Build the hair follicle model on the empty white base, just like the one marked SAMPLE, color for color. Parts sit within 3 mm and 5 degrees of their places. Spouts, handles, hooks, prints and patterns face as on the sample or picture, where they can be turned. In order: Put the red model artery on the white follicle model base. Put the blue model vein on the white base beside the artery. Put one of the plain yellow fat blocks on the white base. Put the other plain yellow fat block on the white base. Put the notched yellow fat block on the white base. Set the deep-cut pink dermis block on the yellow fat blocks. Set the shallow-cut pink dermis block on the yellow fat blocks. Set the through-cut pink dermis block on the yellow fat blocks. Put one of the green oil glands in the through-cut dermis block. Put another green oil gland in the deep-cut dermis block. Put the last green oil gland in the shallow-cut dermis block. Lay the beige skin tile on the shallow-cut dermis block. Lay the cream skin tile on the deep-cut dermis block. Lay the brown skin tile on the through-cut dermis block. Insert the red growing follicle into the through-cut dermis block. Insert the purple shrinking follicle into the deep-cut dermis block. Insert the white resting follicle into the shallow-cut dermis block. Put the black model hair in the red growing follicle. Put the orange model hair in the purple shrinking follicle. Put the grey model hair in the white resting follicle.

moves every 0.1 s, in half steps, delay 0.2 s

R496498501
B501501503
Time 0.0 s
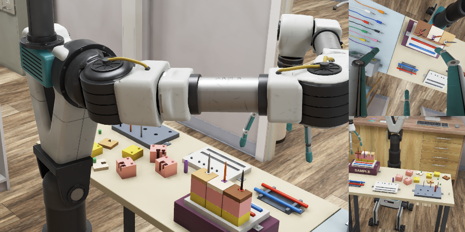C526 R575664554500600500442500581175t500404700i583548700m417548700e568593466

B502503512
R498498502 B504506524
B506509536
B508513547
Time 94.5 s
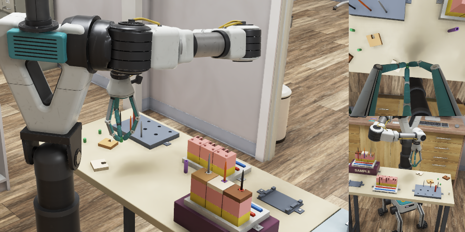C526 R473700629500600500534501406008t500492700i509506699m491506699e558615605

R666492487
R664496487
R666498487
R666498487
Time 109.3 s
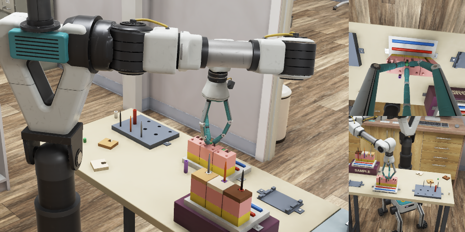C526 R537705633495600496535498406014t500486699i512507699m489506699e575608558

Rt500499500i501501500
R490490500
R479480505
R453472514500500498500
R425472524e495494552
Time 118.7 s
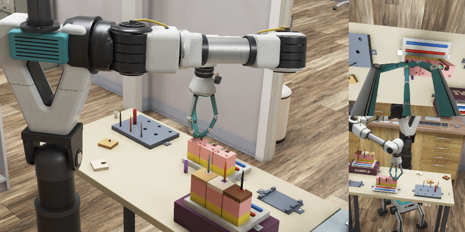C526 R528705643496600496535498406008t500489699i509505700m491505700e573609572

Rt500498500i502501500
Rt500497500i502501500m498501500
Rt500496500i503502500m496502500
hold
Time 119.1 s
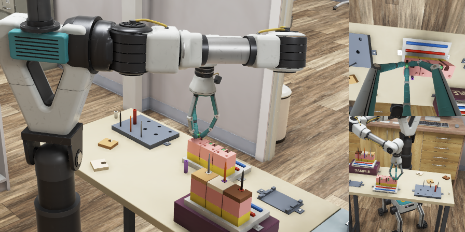C526 R528705644496600496535498406012t500487699i511506700m490506700e573609572

hold
Ri501501500m499501499
R490492498
R479482503500496500500
R456474509500490500500
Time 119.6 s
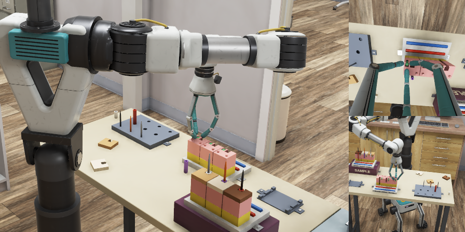C526 R528705644496600496535498406019t500484699i514508700m486508700e573609572

R430472519502482500500
R398476528502472498500e480494574
R370484537502466498500
R351492542502460498500
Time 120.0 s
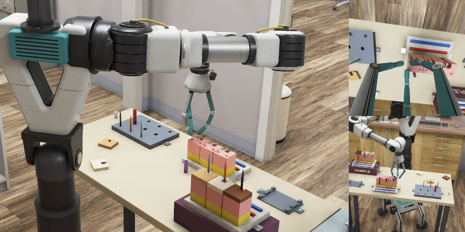C526 R523702645496600496539498408020t500484699i514508700m486508699e572608575

R342496545504458499500
R340500544504458499500t500494500i505503500m495503500
R340502544504456499500t500489500i510506500m490506500e418510628
R340512544504456499500t500485500i513508500m486508500e406512626
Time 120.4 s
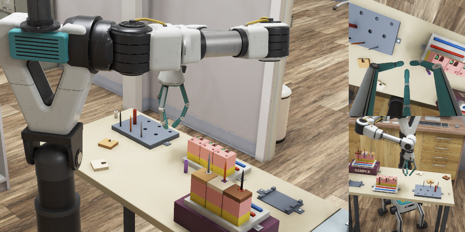C526 R500700652497600497557499418020t500484699i514508700m486508699e565609595

R340528544504456499500t500484500i514509500m485508500e395520620
R349550542504460499500t500487500i512507500m488507500e391532607
R364572538504464499500
R390584528504472499500
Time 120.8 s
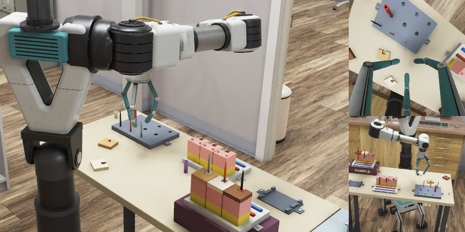C526 R471703660499600499578500437058t500464700i530518700m469518699e544612622

R422584519502480500500
R452572510502486500500
R477552504
R490530500
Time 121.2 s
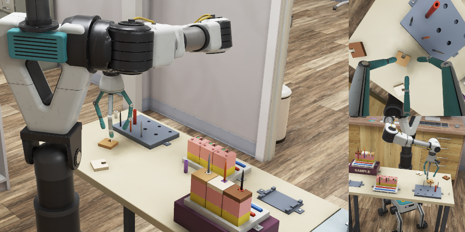C526 R454717666500600500587499450069t500459700i535520700m465520699e530620631

R498514500
hold
hold
hold
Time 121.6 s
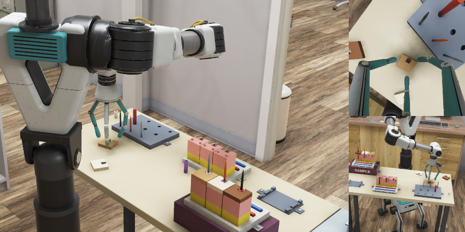C526 R452722666500600500588500452069t500459700i535520700m465520699e529622631

hold
R496504497
R496510497500502500500
R497516495
R498516498
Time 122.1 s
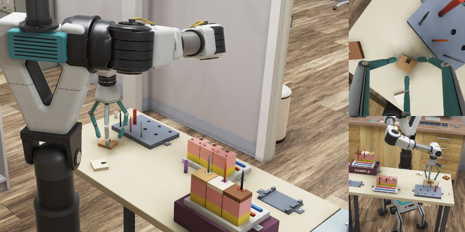C526 R452723666500600500588500452069t500459700i535520700m465520699e529623631

R498514498
R498510500t500503500i497498500m502499500
R498506498t500505500i495497500m504498500
R498504498t500505500
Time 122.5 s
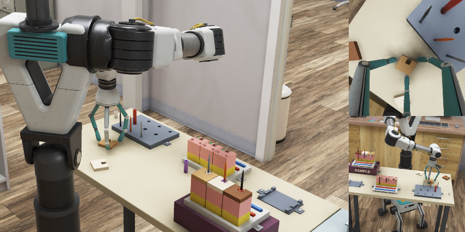C526 R452725666500600500587500452069t500460700i535520700m465520699e529624631

Rt500505500i495497500m504498500
Rt500505500i495497500m504497500
Rt500505500i495497500m504497500
Rt500501500i499499499m504498500
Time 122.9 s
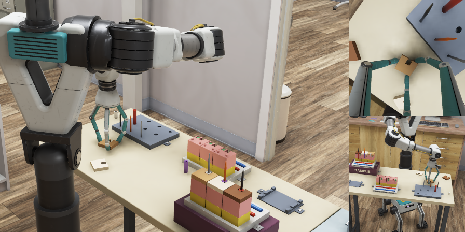C526 R452726666500600500588500452056t500466700i529517700m469518699e529625631

Rt500504499i494496498m505497499
Rt500509497i487493496m511494497
Rt500514497i482490496m516491496
Rt500512497i483491496
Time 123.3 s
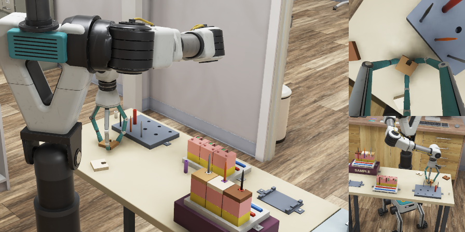C526 R452726666500600500587500452052t500469699i528516699m471517699e529625631

R496494499m516491496
R496488499
R502476498t500510498
R511462494
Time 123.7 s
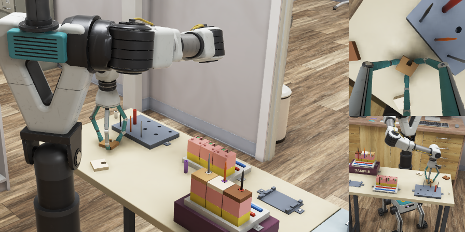C526 R452726666500600500587500452050t500470698i527516699m471516699e529625631

R533446485500504500500
R559428473500506500500
R593414463500510500500m517492496
R622404451500514500500
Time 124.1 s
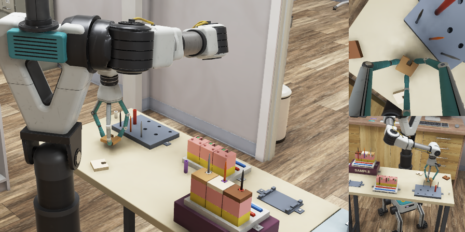C526 R457719664500600500587500450050t500470699i527516699m471516699e534620629

R643406445500516500500e622438389
R652416440498516500500e619444372
R656434439498516498500e611454358
R655452437498518498500e598466350
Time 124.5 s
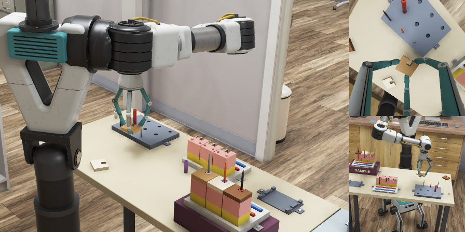C526 R475705658499600501583501444050t500470699i527515699m471517699e549613617

R654468439498518498500
R654482439498518500500
R648490442498516500500i483492495
R637496448498514500500
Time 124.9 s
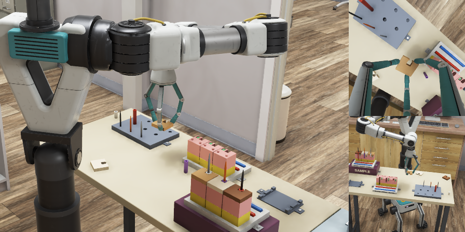C526 R502698648500600501577501436050t500470699i527515699m471517699e566606594

R609502455500512498500
R578508469500508498500m518493495
R548516480500506498500
R522520491
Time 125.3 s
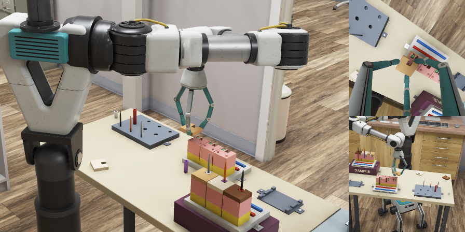C526 R525698639499600501571501430050t500470699i527516699m471517699e574606567

R507518497
R498512498
hold
Ri482493496m517492496
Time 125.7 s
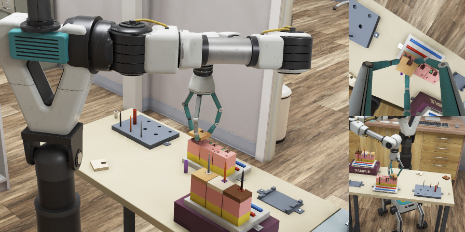C526 R529701638500600501570501429050t500470699i527516699m472517699e575607565

hold
hold
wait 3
R496500501500500498500
R493504503501500496500
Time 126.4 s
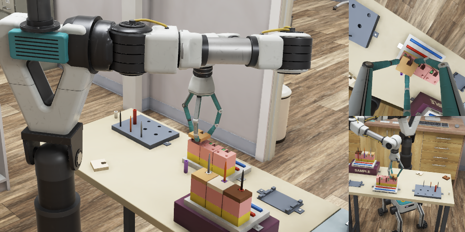C526 R528701638500600501570500429050t500471698i527516699m472517699e575607565

R493504503
R494506501
R496506499t500509498i481493495
R496508497
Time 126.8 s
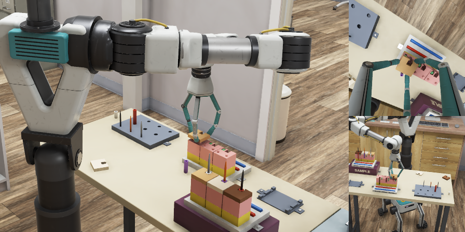C526 R528702638501600501570499429050t500471698i527516699m472517699e574607566

R496512499
R496514499m518493495
R496514497
R496512497
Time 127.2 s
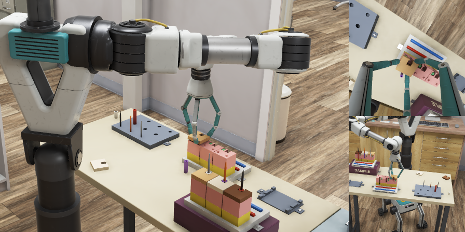C526 R528704638502600501570499429050t500471698i527517699m472517699e574607567

hold
hold
hold
R498502498
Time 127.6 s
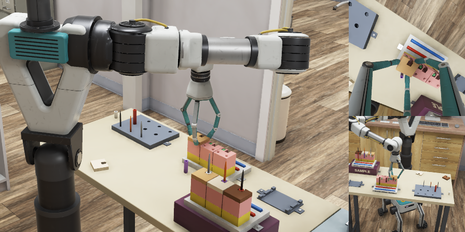C526 R528705638502600501570499429050t500471698i527517699m472518698e574608567

R498500498t500505500i486495497m513494498
R498498498t500502500i495498499m504498499
Rt500499500i501500500m499500500
R496498497i501501500m499501500
Rt500498500i501501500m499501500
Rt500498500i501501500m499501500
Rt500494500i504503500m496502500
Rt500493501i505503500m496501501
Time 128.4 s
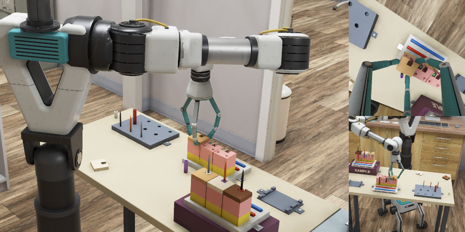C526 R528705638502600501570499429055t500469699i530518699m470519699e574608567

Ri504501500m497500501
Rt500497501i501500500
R498492498
R498482498t500499500
